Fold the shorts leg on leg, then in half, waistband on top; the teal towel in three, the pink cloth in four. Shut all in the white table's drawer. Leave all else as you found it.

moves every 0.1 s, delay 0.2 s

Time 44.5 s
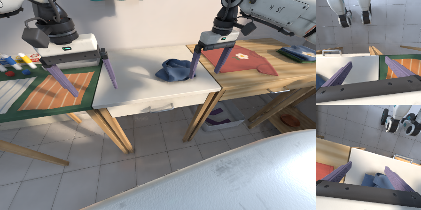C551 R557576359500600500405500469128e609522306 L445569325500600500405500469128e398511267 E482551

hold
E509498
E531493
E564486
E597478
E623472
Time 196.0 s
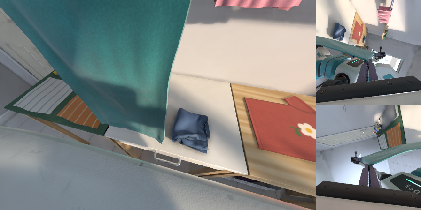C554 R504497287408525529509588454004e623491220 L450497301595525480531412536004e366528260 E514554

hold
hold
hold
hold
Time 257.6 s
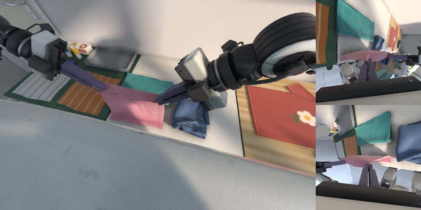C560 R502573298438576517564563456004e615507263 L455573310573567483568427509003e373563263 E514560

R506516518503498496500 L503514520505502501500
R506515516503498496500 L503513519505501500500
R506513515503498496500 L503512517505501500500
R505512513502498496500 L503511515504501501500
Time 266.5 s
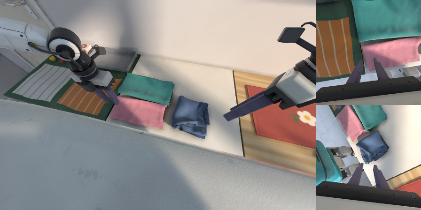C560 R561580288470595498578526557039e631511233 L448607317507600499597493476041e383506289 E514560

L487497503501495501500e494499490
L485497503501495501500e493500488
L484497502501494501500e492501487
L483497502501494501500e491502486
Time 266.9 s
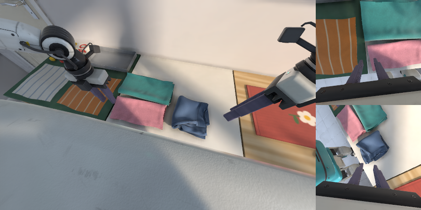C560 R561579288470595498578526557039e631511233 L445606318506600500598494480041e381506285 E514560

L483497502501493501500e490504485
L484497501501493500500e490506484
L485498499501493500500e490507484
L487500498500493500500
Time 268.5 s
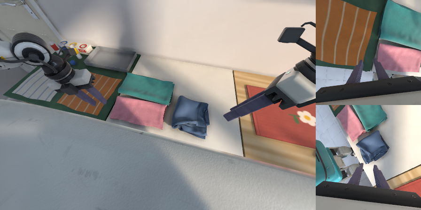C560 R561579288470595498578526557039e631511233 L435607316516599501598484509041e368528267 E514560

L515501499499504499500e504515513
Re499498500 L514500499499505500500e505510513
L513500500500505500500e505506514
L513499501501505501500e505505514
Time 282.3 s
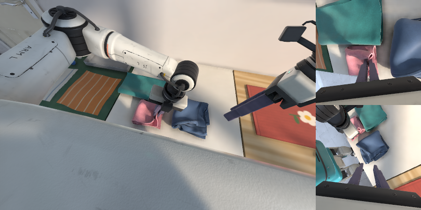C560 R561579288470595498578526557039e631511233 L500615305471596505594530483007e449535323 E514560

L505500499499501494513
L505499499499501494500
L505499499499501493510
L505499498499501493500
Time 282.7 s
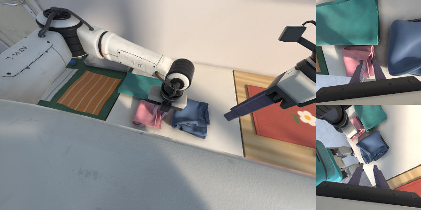C560 R561579288470595498578526557039e631511233 L502615304480598504596521481032e445536323 E514560

L505498498499501494500
L506494498
L507490499499500499503
L507486499
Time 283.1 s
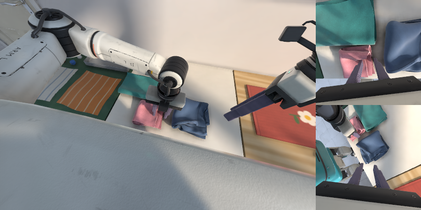C560 R561579288470595498578526557039e631511233 L504614303489599502597511479042e440536323 E514560

L505483499500500499500
L501482500500501497500
L498482501499501495500
L495481502498501494500
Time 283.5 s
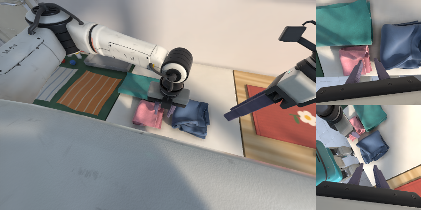C560 R561579288470595498578526557039e631511233 L507608303491600502597509479045e441534323 E514560

L493480504498502494500
L491479505498502494500
L488479505498501494500
L485478506498501494500
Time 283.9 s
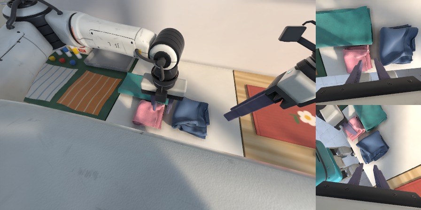C560 R561579288470595498578526557039e631511233 L505600304499600500597501477045e433531323 E514560

L485478507498502494500
L490486505
hold
hold
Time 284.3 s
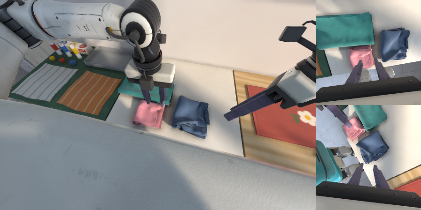C560 R561579288470595498578526557039e631511233 L499590307509600497596490475045e419529320 E514560

hold
B499500500
B494500500
B485500500
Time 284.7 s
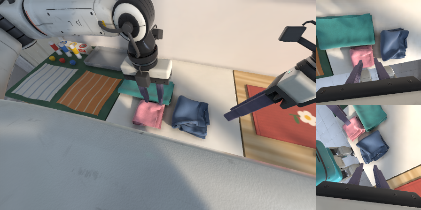C560 R561579288470595498578526557039e631511233 L498589307510599497596490474045e417528319 E514560

B474500500
B463500500
B454500500
L500499499 B447500499
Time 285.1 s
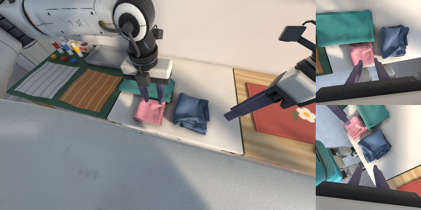C560 R561579288470595498578526557039e631511233 L498589307509599496596490474045e418528319 E514560

B441500499
B437500500
B434500500
B434500499
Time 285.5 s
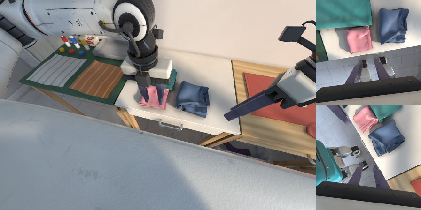C560 R561579288470595498578526557039e631511233 L498589307509599497596490474045e418528319 E514560

B436500499
B439500500
B444500500
B451500500
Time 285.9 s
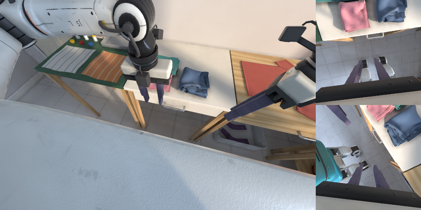C560 R561579288470595498578526557039e631511233 L498589307509599497596490474045e418528320 E514560

B459500500
B468500500
B478500499
B489500499
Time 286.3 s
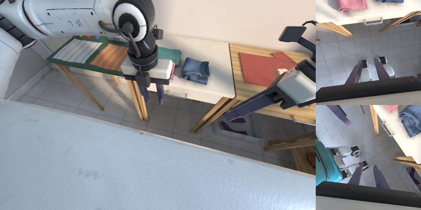C560 R561579288470595498578526557039e631511233 L498589307510599497596490474045e418528320 E514560

hold
hold
hold
hold
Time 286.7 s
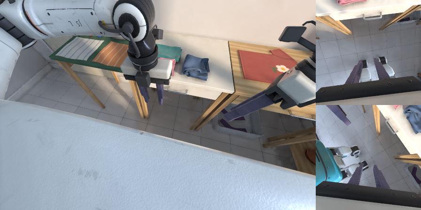C560 R561579288470595498578526557039e631511233 L498589307510599497596490474045e418528320 E514560

R499501502500499500497 L498500501
R494506513502496498497 L490498506500500501500
R488512524504493495500 L481496512
R485514529505492494500 L476496515501500501500
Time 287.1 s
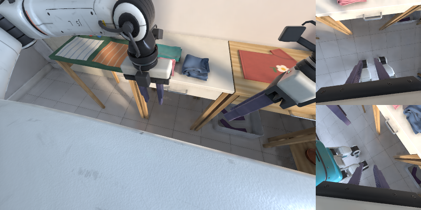C560 R561579288470595498578526557039e631511234 L498589307509599497596490474045e417528319 E514560

R485515529505492494500 L475496514501500502500
R487515528505491495500 L477496514
R487515528505491495500 L477496515500500502500
R487515527505492494500 L476496514
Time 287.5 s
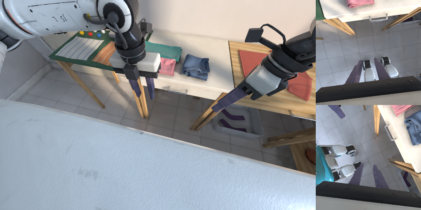C560 R555585300478597500572516567036e624507249 L489587313507600498596492474045e409528316 E514560

R488516526505492494496e478497527 L476495514501500502500
R489516525505491495500e478499525 L476496514
R489516525505491495495 L477496515501500502500
R489517525505492495500 L476496515
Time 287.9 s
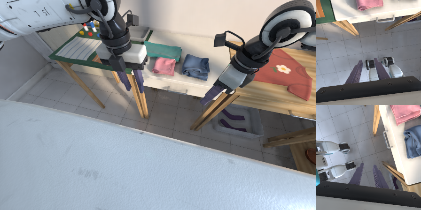C560 R549592311486599504563506577036e615506262 L478585319505600498596494474045e401528311 E514560

R489518524505492495500 L476496514501500502500
R490517523506491494500 L476496514501499502500
R491517522505491494500 L477495514
R491517522504493496500 L477495514500500502500
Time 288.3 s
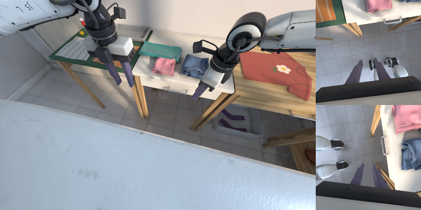C560 R544599322493599509553496585031e606509272 L468584325503600499597497474045e394528307 E514560

R491518521503495497497 L478496514
R492519520503496497500 L486498509501500502500
R492519520503496497500 L495500503501500501500
R492519520503496498500 L500500500
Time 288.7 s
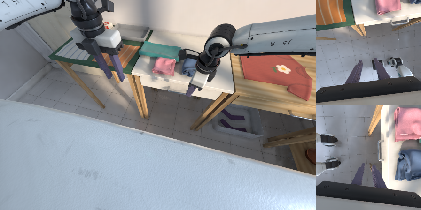C560 R541606331498599514543488589028e597513280 L459582331501600499597499474045e389528303 E514560

R492519519503496498500
R493520518503495497500
R493520518503495497497
R494520518503496497500
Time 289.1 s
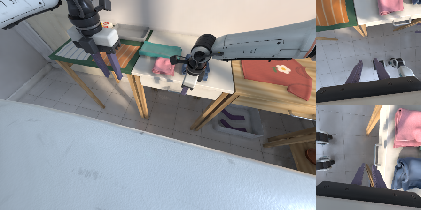C560 R537616341502598518536483592028e589519285 L456581332500600500597500474045e389528302 E514560

R494520517503496497500
R495521516503496498496
R495520514502496498500
R497512509502497498500
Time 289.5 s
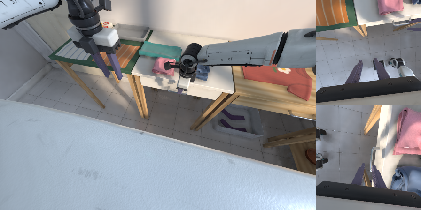C560 R534625348505598522529478593025e581526289 L456581332500600500597500474045e389528302 E514560

hold
hold
R500500500
hold
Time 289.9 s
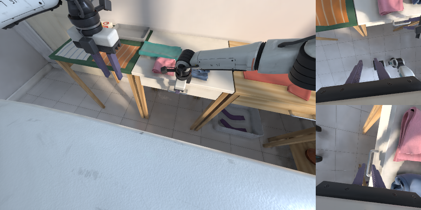C560 R533630352507597524524475594024e577530291 L457581332500600500597500474045e389528302 E514560

hold
R500500500
R501500501 L500500501
hold
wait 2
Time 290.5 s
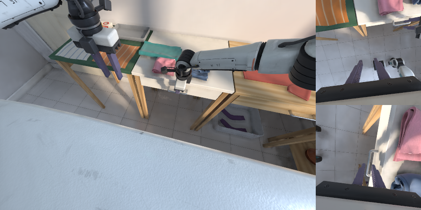C560 R533630353507597524524475594024e577530291 L456581333500600500597500474045e389528302 E514560

R500505501
R500510502
R500512503
R501511503
R501511503
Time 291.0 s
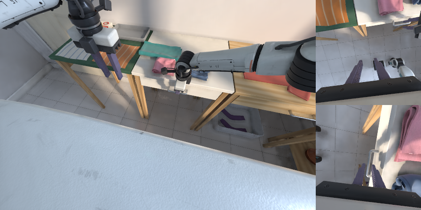C560 R533633353506597524525475594024e577532291 L456581333500600500597500474045e389528302 E514560

R501510503
R501511503
R501511503
R500511503
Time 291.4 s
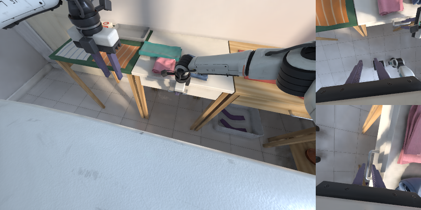C560 R533637354506597524524475594024e575536291 L457581333500600500597500474045e389528302 E514560

R500510503
R501506501
R501502500
hold
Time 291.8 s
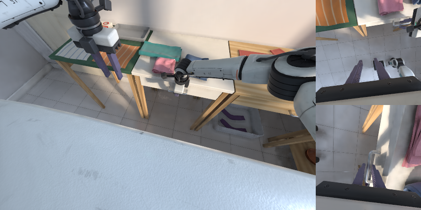C560 R533642355506597524524475594024e573540291 L457581333500600500597500474045e389528302 E514560

R500500500500500500476
hold
hold
hold
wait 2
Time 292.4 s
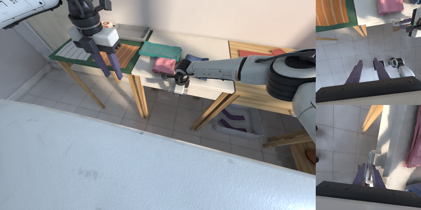C560 R534643356507597524524475594022e573540291 L457581333500600500597500474045e389528302 E514560

hold
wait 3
R499500499e499497500
R499500497e500496500
R498500495e501497500
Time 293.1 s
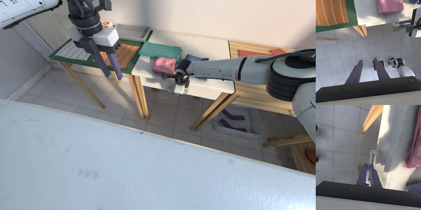C560 R534643356507597524524475594012e573540291 L456581333500600500597500474045e389528302 E514560

R498500494e501497500
R498500494
R498500494
hold
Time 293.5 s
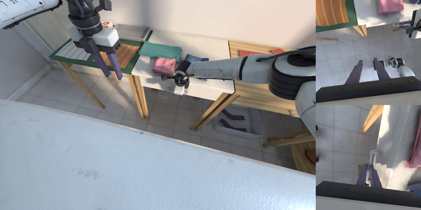C560 R533643354507597525524474594012e574539291 L457582333500600500597500474045e389528302 E514560

hold
hold
R498500495499501501500
R497500492
R497500489
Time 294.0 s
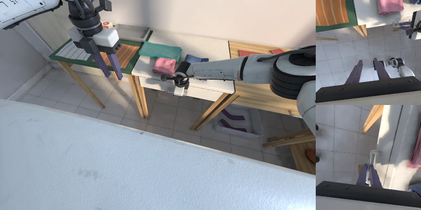C560 R533643353507597525524474594012e574538291 L456582333500600500597500474045e389528302 E514560

R496500488499501501500
R496500486
R495500485498501501500
R495500483
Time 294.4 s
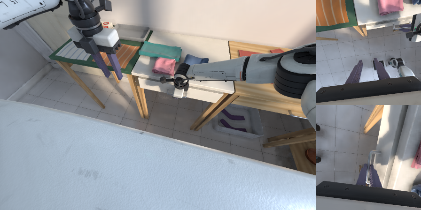C560 R532643349506597524524475594012e575537291 L456582333500600500597500474045e389528302 E514560

R495500482
R494500481498501501500
R494500481
R494500480
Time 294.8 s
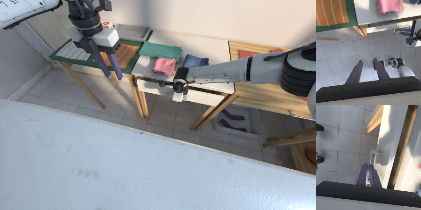C560 R530643342506597523524476594012e576535291 L456582333500600500597500474045e389528302 E514560

R494500480498501502500
R494500479
R494500479
R494501479498501501500
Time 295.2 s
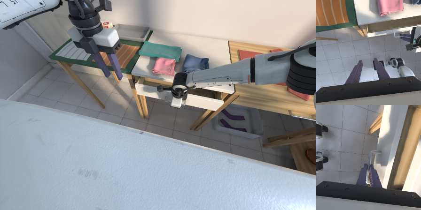C560 R528643334506598521524478595012e578533291 L456582333500600500597500474045e389528302 E514560

R494501479e499496500
R494501479498501501500 Le501496500
R494501479
R494501479498501501500
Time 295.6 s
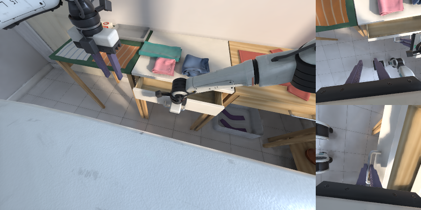C560 R526643325506598519524480595012e578531291 L456582333500600500597500474045e389528302 E514560

R494501480
R494501481498501502500 L500500500
R494501482
R495501483498501501500
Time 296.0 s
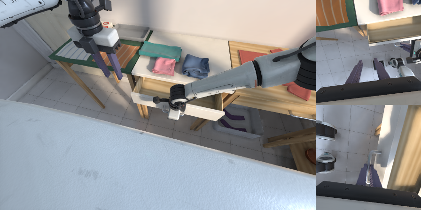C560 R524643317505598518524481595012e577530291 L457581333500600500597500474045e389527302 E514560

R495501484
R495501485
R495501486499501501500
R496501489
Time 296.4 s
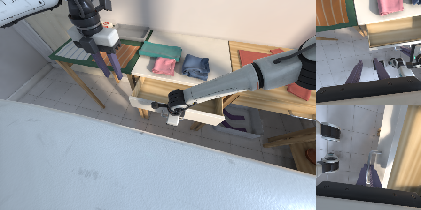C560 R522643310505599516524483596012e577530291 L457581333500600500597500474045e389527302 E514560

R497501491
R497501494499501501500
hold
hold
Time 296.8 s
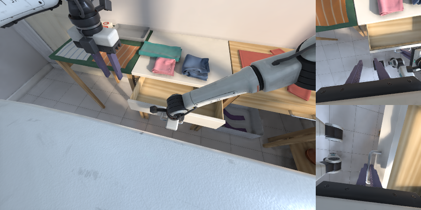C560 R521643305505599516524484596012e577530291 L457581333500600500597500474045e389527302 E514560

hold
R498501496499501502500
R497501492
R496501490498501501500
R496501490
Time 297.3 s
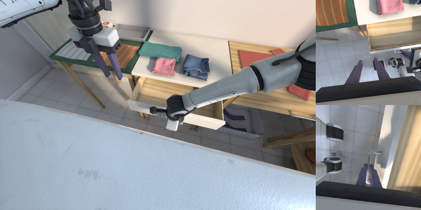C560 R520643304505599515524484596012e577530291 L457581333500600500597500474045e389527302 E514560

R496501490
R496501489499501501500e497499501
R496501490 Le500501500
R496501491499501501500
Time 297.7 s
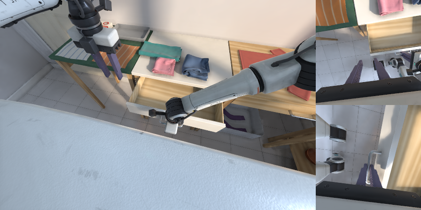C560 R520643301504599514524486596012e576531291 L457581333500600500597500474045e389527302 E514560

R496501490498501501500
R496501491
R496501490
R496501490499501502500
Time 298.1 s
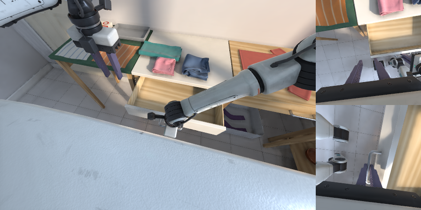C560 R518642296504599512524487596012e576530291 L457581333500600500597500474045e389527302 E514560

R496501490
R496501490e498501501
R496501490498501501500e497499501 Le501497500
R496501491
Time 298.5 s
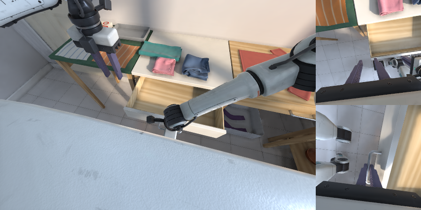C560 R517642292504599512524488596012e575531291 L457581333500600500597500474045e389527302 E514560

R497501494
hold
hold
hold
